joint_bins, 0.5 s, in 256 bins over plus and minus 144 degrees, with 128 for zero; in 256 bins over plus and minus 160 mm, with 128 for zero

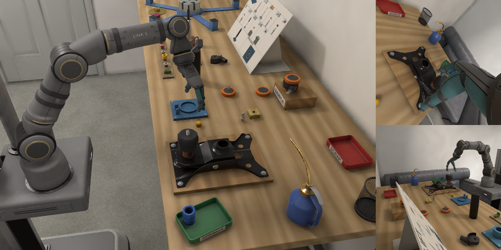R joints -17 26 -2 63 -30 89 87, 538 47 199, -3 11 -99, 31 -94 -11, 81, tips 13 -7 104, 20 86 105, 6 86 105. Torso joints 456. Base. Camera 392 -816 817, 11 76 -64, 99 -15 -1

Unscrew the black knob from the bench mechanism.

134 129 122 128 136 136 146 254 128 128 128 128 128 128 128 128 128 128 128 128 128
